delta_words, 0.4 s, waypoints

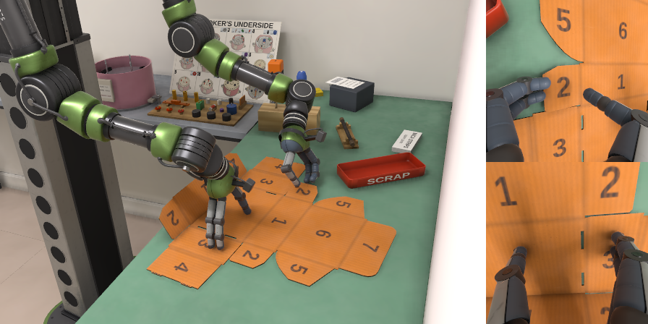R -60 678 940, 13 99 -8, -48 -1 -88, 126, tips 0 -73 147, 12 74 147, -12 75 147. L 121 669 1085, 16 88 -45, -57 -29 -77, 48, tips 0 31 129, 12 -30 131, -12 -38 133. Base. Camera 696, -2 48 88, 100 5 0

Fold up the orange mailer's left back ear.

R left 3 down 16 away 3 tipnear 2 tipleft 2 close 1t500496498i500500500m500490503 L left 4 up 18 near 11 tipnear 2 cw 1 tipleft 1 close 16t500500500i500501500m500523492 B500500500
